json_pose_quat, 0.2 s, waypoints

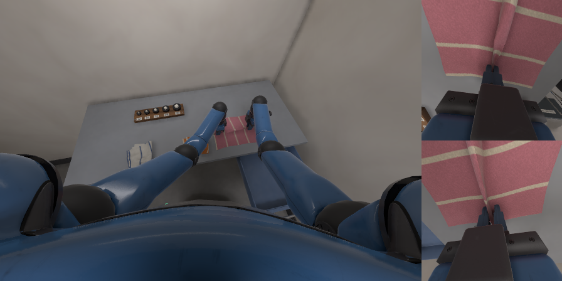R 656 -224 813, 1 0 -100, 96 27 1, 14. L 599 -15 814, 0 0 -100, -96 -26 0, 3. Base. Camera 94 4 1586, 50 3 -87, 6 -100 0
{"right": {"position": [0.656, -0.224, 0.813], "rotation": [0.003, 0.603, 0.798, 0.001], "gripper": 0.014}, "left": {"position": [0.599, -0.015, 0.814], "rotation": [0.000, 0.795, -0.607, 0.002], "gripper": 0.003}, "base": [0.000, 0.000, 0.000]}

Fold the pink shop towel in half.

{"right": {"position": [0.656, -0.224, 0.810], "rotation": [0.003, 0.607, 0.795, 0.001], "gripper": 0.007}, "left": {"position": [0.598, -0.014, 0.810], "gripper": 0.000}}
